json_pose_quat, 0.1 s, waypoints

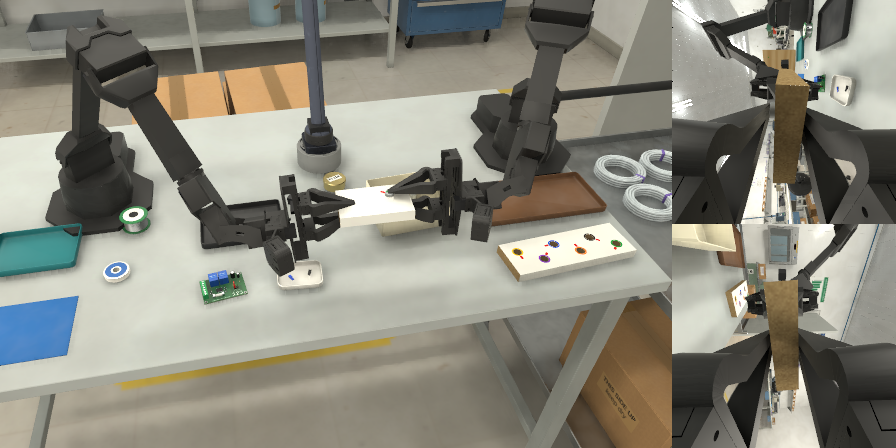R 357 -14 995, 6 99 10, -8 -9 99, 17. L 352 67 1001, -13 -99 -8, 8 7 -99, 24. Camera 1032 -176 1562, -74 15 -65, 20 98 0
{"right": {"position": [0.357, -0.014, 0.995], "rotation": [0.049, -0.004, 0.671, 0.739], "gripper": 0.017}, "left": {"position": [0.352, 0.067, 1.001], "rotation": [0.021, -0.073, -0.730, 0.679], "gripper": 0.024}}

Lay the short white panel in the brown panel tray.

{"right": {"position": [0.358, -0.014, 0.996], "rotation": [0.050, -0.006, 0.672, 0.739], "gripper": 0.008}, "left": {"position": [0.352, 0.067, 1.000], "rotation": [0.020, -0.073, -0.728, 0.682], "gripper": 0.008}}
